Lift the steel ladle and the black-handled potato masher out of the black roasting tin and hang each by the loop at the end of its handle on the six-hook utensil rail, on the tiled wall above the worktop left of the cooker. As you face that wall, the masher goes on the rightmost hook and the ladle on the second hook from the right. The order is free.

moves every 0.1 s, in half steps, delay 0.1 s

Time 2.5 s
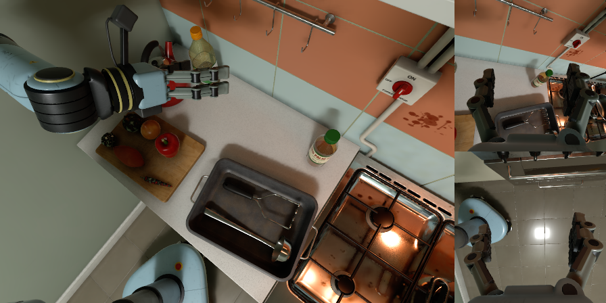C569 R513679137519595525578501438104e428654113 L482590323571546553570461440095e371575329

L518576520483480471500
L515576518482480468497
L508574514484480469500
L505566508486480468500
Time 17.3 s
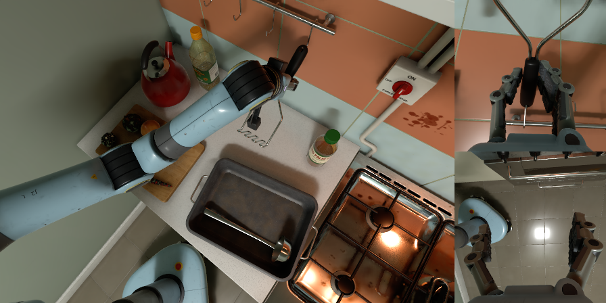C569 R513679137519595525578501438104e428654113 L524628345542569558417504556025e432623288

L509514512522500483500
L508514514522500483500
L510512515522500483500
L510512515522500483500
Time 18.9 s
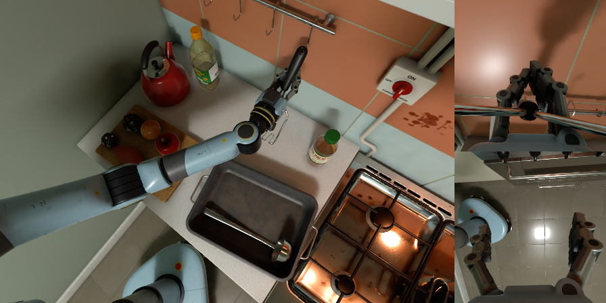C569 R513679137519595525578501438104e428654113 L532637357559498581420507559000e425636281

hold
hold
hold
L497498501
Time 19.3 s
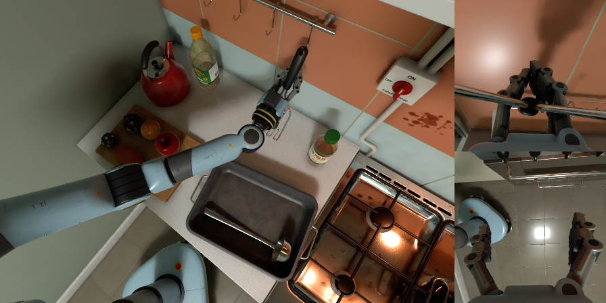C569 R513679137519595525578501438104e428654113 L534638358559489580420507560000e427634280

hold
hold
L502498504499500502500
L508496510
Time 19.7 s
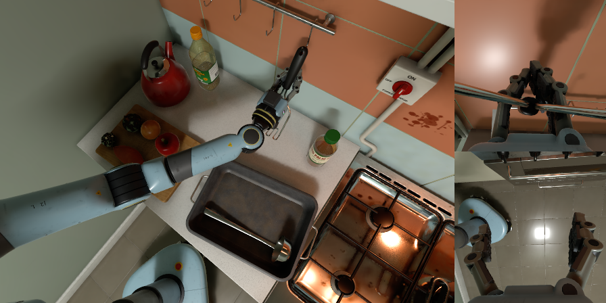C569 R513679137519595525578501438104e428654113 L534638358559489580420507560000e427634280

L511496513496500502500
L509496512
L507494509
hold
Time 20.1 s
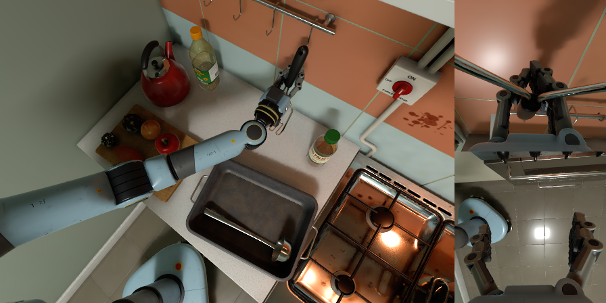C569 R513679138519595525578501438104e428654113 L535638360559491580420507560000e429631281

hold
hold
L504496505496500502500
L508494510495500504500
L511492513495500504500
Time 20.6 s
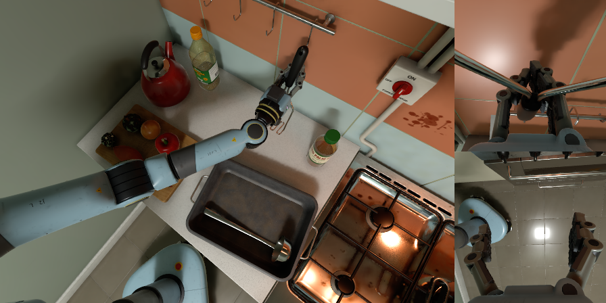C569 R513679138519595525578501438104e428654113 L536638361559492580420507560000e430630281

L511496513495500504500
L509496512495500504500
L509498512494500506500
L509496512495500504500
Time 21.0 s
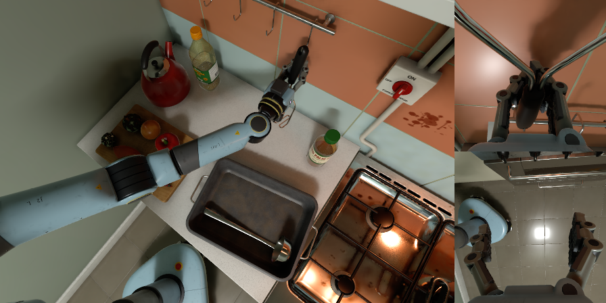C569 R513679137519595525578501438104e428654113 L538637364559496581420507559000e434626282

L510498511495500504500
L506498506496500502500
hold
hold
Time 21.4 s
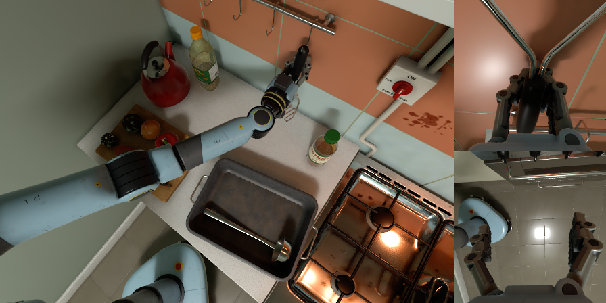C569 R513679137519595525578501438104e428654113 L540636366559500581420507559000e436621283

hold
L500500500500500500540
L500498500500500500540
L500498500500500500540
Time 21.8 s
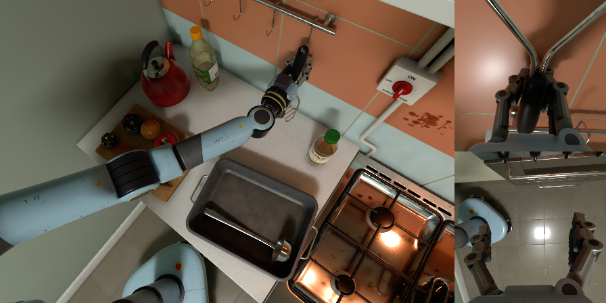C569 R513679137519595525578501438104e428654113 L540636366559500581420507559009e437621283

L498500499500500500535
hold
hold
hold
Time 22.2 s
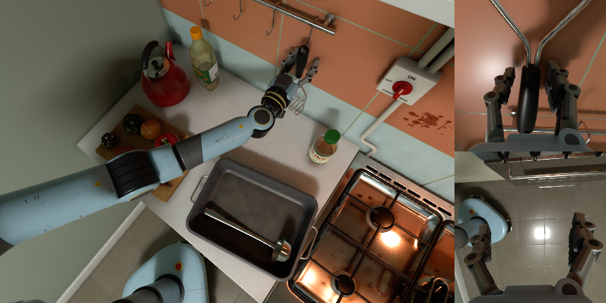C569 R513679137519595525578501438104e428654113 L540636366559500581420507559046e437621283

hold
hold
hold
hold
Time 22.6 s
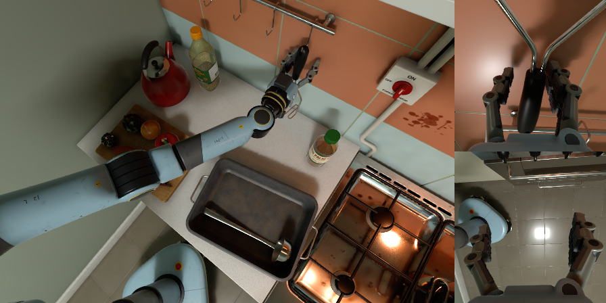C569 R513679137519595525578501438104e428654113 L540636366559500581420507559050e437621283

hold
hold
hold
hold
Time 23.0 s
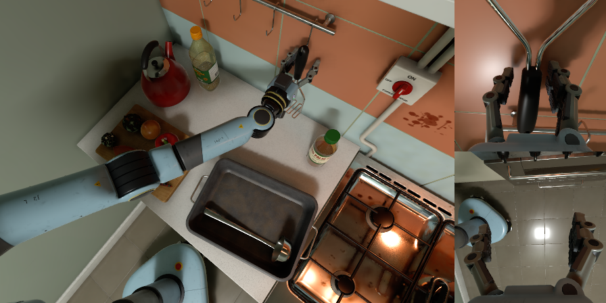C569 R513679137519595525578501438104e428654113 L540636366559500581420507559050e437621283

hold
hold
hold
hold
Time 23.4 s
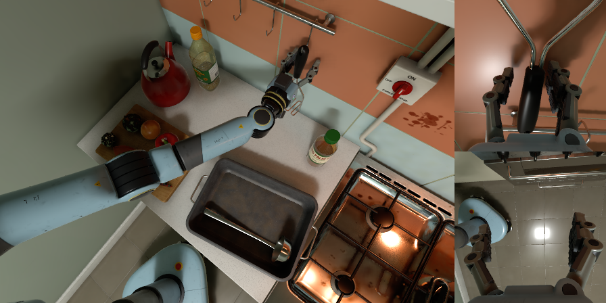C569 R513679137519595525578501438104e428654113 L540636366559500581420507559050e437621283

hold
hold
hold
hold
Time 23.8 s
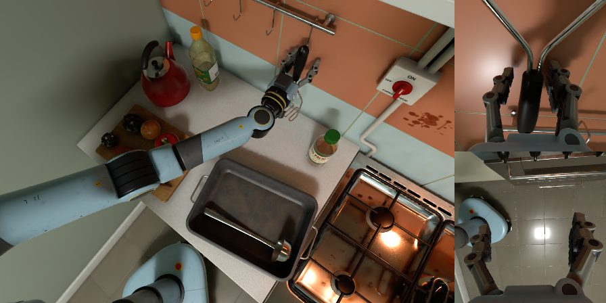C569 R513679137519595525578501438104e428654113 L540636366559500581420507559050e437621283

hold
hold
hold
hold
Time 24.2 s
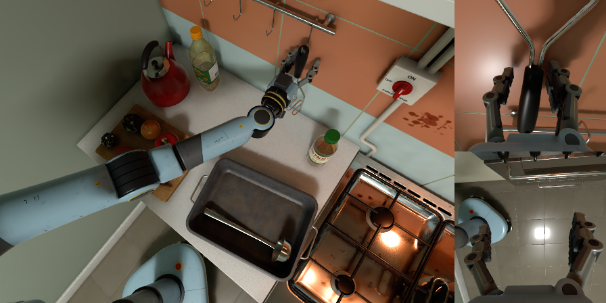C569 R513679137519595525578501438104e428654113 L540636366559500581420507559050e437621283

hold
hold
hold
hold
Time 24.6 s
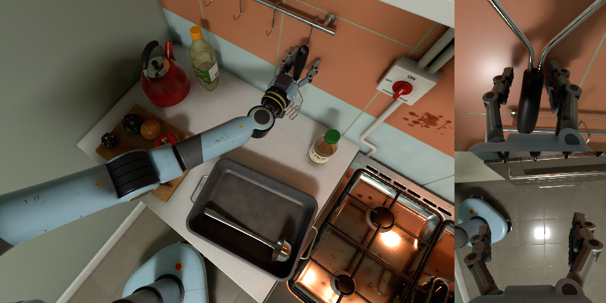C569 R513679137519595525578501438104e428654113 L540636366559500581420507559050e437621283

hold
hold
hold
hold
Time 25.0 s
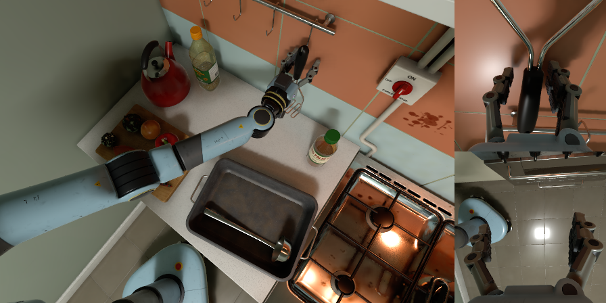C569 R513679137519595525578501438104e428654113 L540636366559500581420507559050e437621283

hold
hold
hold
hold
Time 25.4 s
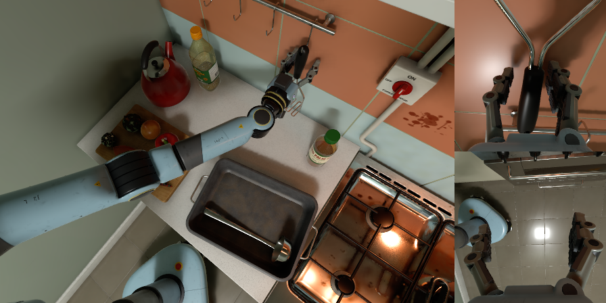C569 R513679137519595525578501438104e428654113 L540636366559500581420507559050e437621283

hold
hold
hold
hold
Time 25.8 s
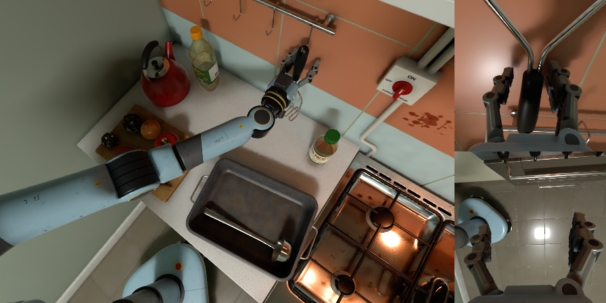C569 R513679137519595525578501438104e428654113 L540636366559500581420507559050e437621283

hold
hold
hold
hold
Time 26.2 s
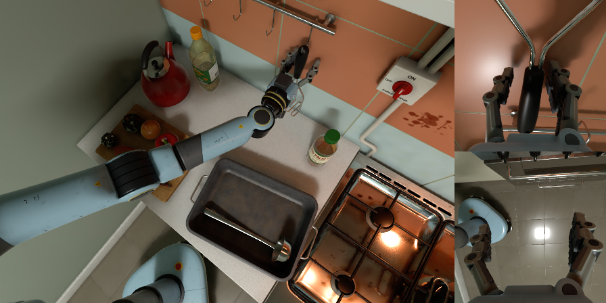C569 R513679137519595525578501438104e428654113 L540636366559500581420507559050e437621283

hold
hold
hold
hold
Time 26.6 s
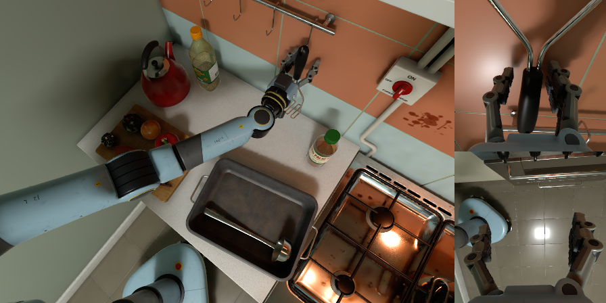C569 R513679137519595525578501438104e428654113 L540636366559500581420507559050e437621283

hold
hold
hold
hold
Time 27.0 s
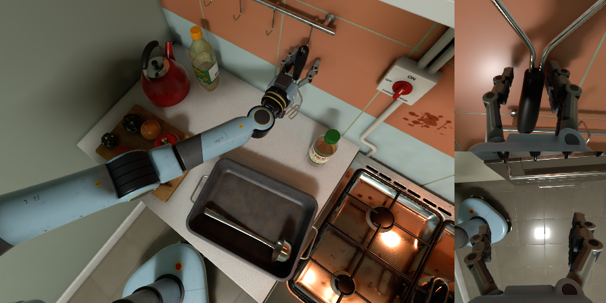C569 R513679137519595525578501438104e428654113 L540636366559500581420507559050e437621283

hold
hold
hold
hold
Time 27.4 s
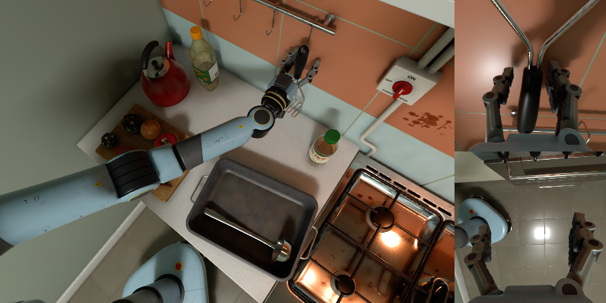C569 R513679137519595525578501438104e428654113 L540636366559500581420507559050e437621283

hold
hold
hold
hold
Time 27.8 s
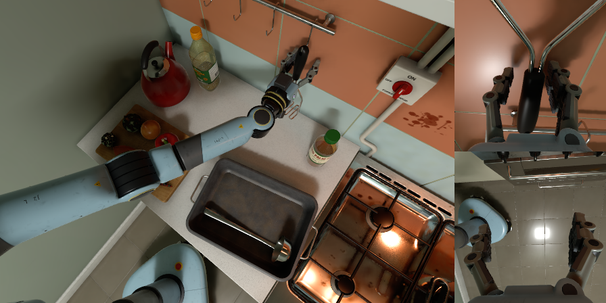C569 R513679137519595525578501438104e428654113 L540636366559500581420507559050e437621283

hold
hold
hold
hold
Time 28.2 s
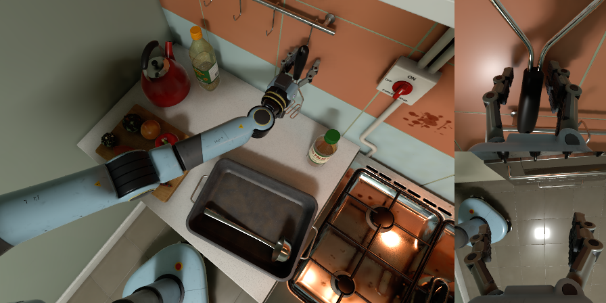C569 R513679137519595525578501438104e428654113 L540636366559500581420507559050e437621283

hold
L481498477
L462498451
L447500429
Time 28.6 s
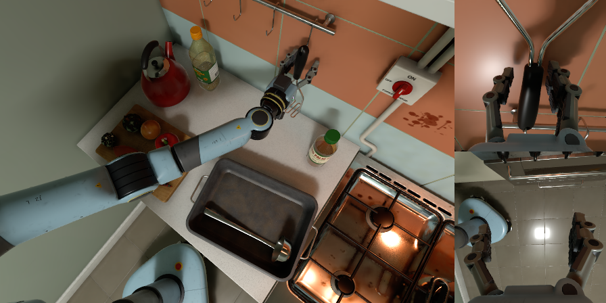C569 R513679137518595525578501438104e428654113 L538636363559500581419507559050e435624283

L443496424500500500497
L442502421497498498500
L446510428490496494489
L455520443481494489500
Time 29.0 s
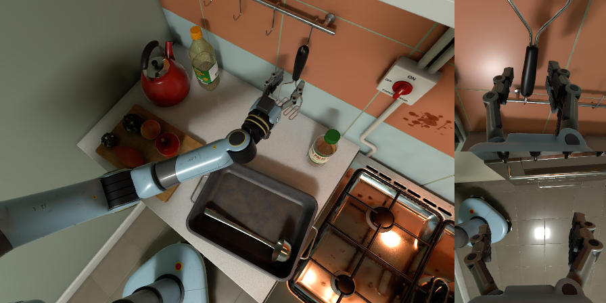C569 R513679137518595525578501438104e428654113 L527637348559502581419509558050e418641279

L465530461474490485483
L474536470471488482500
L477536472469486481485
L476536469468486483500
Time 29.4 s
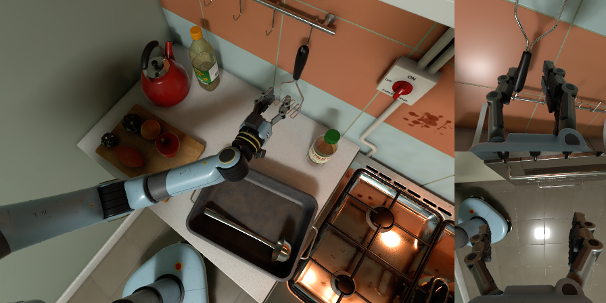C569 R513679137519595525578501438104e428654113 L520643340554511583418527550033e412647275

L475536468470486484500
L475540468470486484500
L476540467469486486500
L474538466469486486500
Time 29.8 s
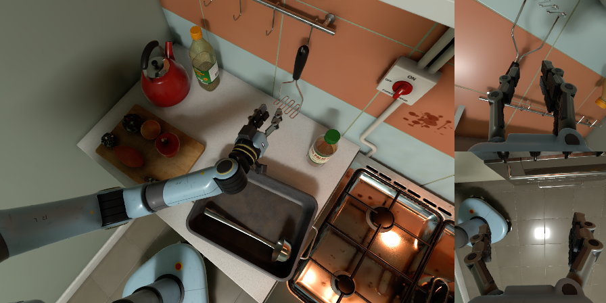C569 R513679137519595525578501438104e428654113 L515651334548523585418546534033e410650270

L472540462469486486500
L470540461468484488500
L471538459468484488500
L473538456468484488500
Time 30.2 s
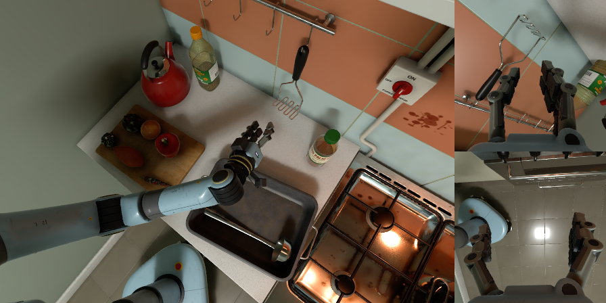C569 R513679137519595525578501438104e428654113 L510659326542538582420559514033e408653266

L471540455468484490500
L470538454468482490500
L467538450468482490500
L466538447467482492500
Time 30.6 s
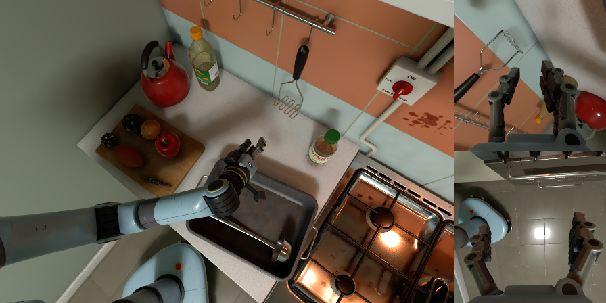C569 R513679137519595525578501438104e428654113 L504667317537553577425566491033e406655262

L467536445468482495500
L466536444468482495500
L465534442468480495500
L463532441468480495500
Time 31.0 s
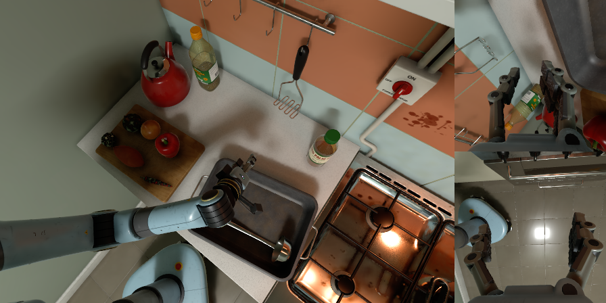C569 R513679137519595525578501438104e428654113 L498674307531566569430565470033e403657257

L463530438469480498500
L459530436468480499500
L460526434468480499500
L457524432468480502500
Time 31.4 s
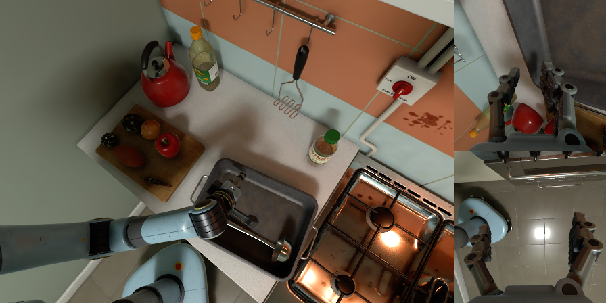C569 R513679137519595525578501438104e428654113 L489681293524580555439556444033e400658252

L457520432468480502500
L457518432470480503500
L458516435472480504500
L458512438473480507500
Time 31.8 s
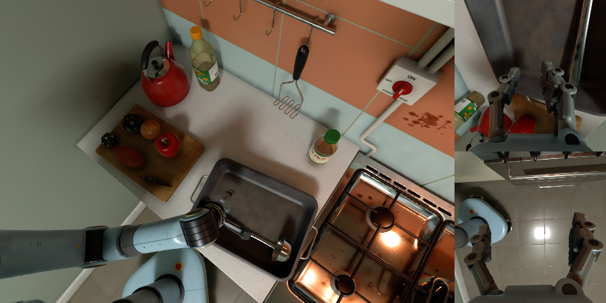C569 R513679137519595525578501438104e428654113 L481685279516590539447542426033e397660247

L460508439473482507500
L465506446478486505500
L472504457483488506500
L482502475489492503500
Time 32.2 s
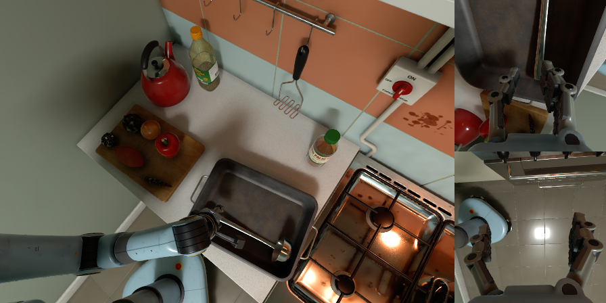C569 R513679137519595525578501438104e428654113 L473687267509596525455527415033e394661242

L493500491
hold
hold
hold
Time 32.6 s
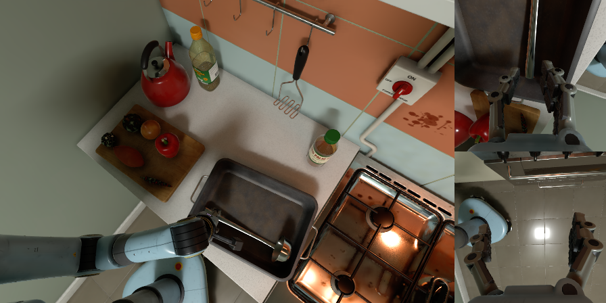C569 R513679137519595525578501438104e428654113 L472687265508597522457523413033e393661241

L501528505502502501495
L503556514
L503570518
L504564516
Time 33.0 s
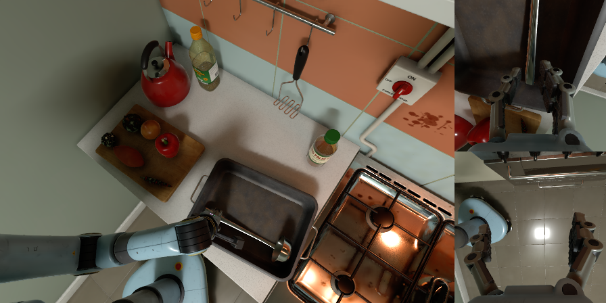C569 R513679137519595525578501438104e428654113 L472694267507597523456524413028e392661242

L504554512
L502542508
L501524505501502498500
hold
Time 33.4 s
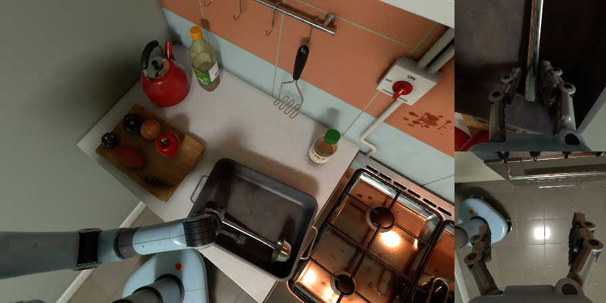C569 R513679137519595525578501438104e428654113 L473704269507597523456524413028e391661245

hold
L498498499500500500500
L498500499500500500472
hold
hold
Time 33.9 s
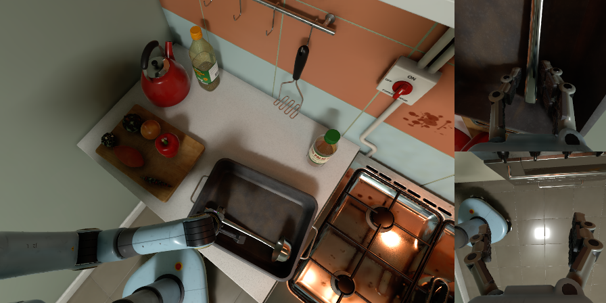C569 R513679137519595525578501438104e428654113 L473705269508597523456524414028e390661245

hold
hold
hold
hold
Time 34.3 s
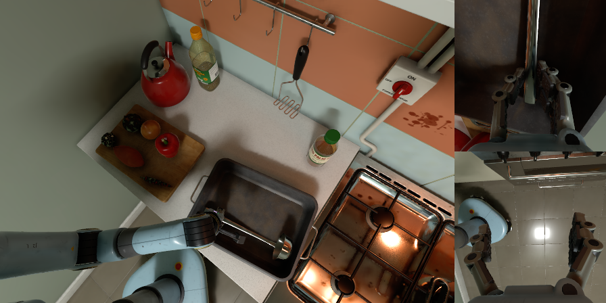C569 R513679137519595525578501438104e428654113 L473705269508597523456524414015e390661245

hold
L500480500
L500462500
L502450501
L500450500
L500446500501500498500
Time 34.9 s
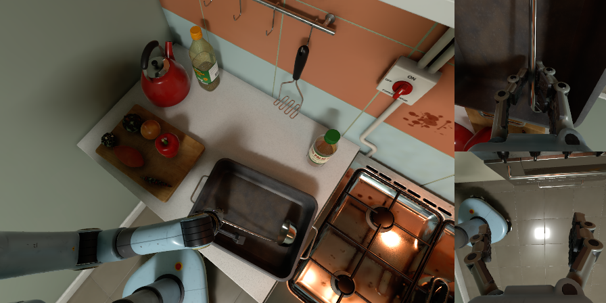C569 R513679137519595525578501438104e428654113 L473699269508597523456524414000e391661245

L503438499503500495500
L504426500507500492500
L503418499508500491500
L503426499507502492500
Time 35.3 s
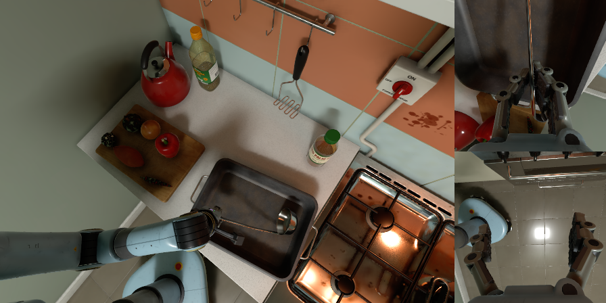C569 R513679137519595525578501438104e428654113 L474687269511596525456527414000e393661244

L502440501504502493500
L502464501503500495500
hold
hold
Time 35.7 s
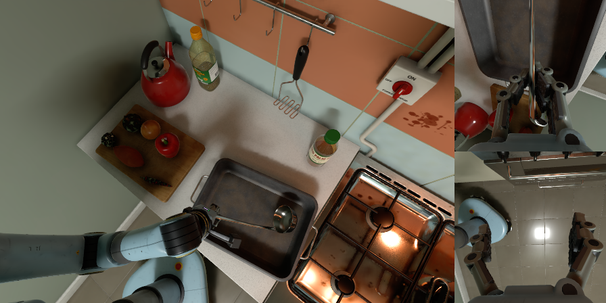C569 R513679137519595525578501438104e428654113 L474674269516595528457532416000e396660243

hold
L507518504497500501500
L514538508493500503500
L514552515490500505500
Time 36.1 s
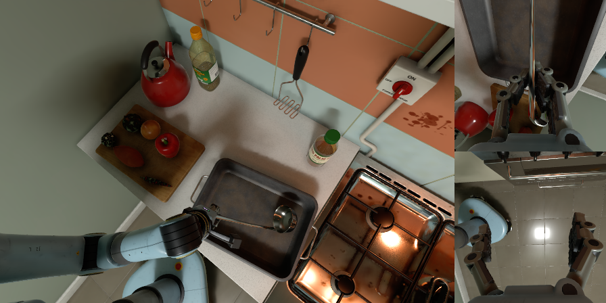C569 R513679137519595525578501438104e428654113 L474674269515595529457532416000e397660243

L509552517490502505500
L498550520490502505500
L492550521490502505500
L490550524490502505500
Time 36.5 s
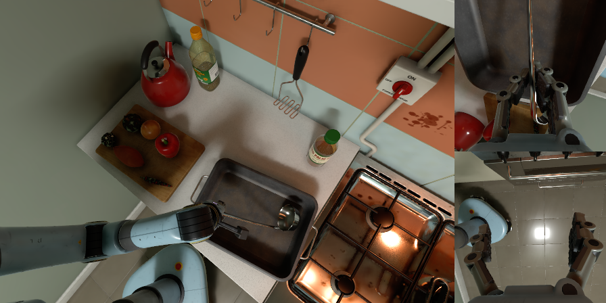C569 R513679137519595525578501438104e428654113 L477686273511597522455524414000e396660251

L491550523491502504500
L492544516492502502500
L496536511493502503500
L497532510495502501500
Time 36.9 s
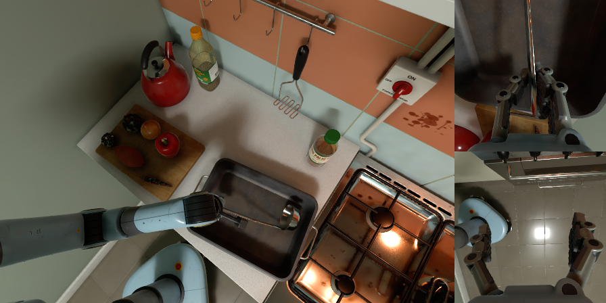C569 R513679137519595525578501438104e428654113 L475696277508599515453517413000e393659259

L498532508495502501500
L498532508496502502500
L499528506496502502500
L500518504
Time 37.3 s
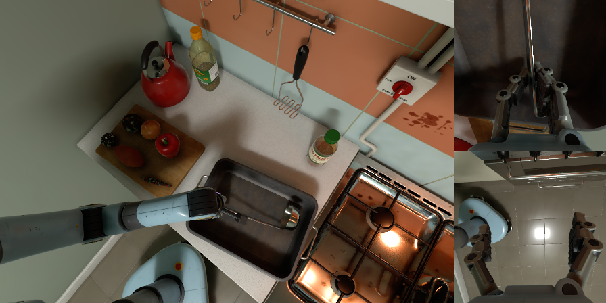C569 R513679137519595525578501438104e428654113 L475702279507599512452514413000e392659261

hold
hold
hold
hold
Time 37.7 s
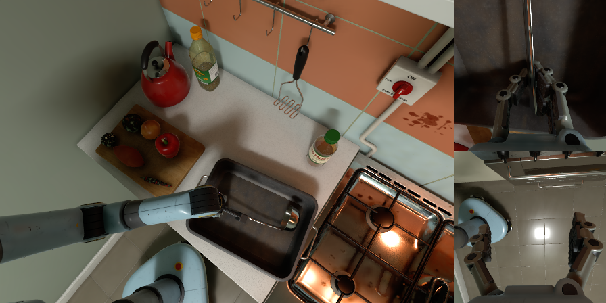C569 R513679137519595525578501438104e428654113 L475706280506599511452512413000e392659262

hold
L498498499
hold
L498498499
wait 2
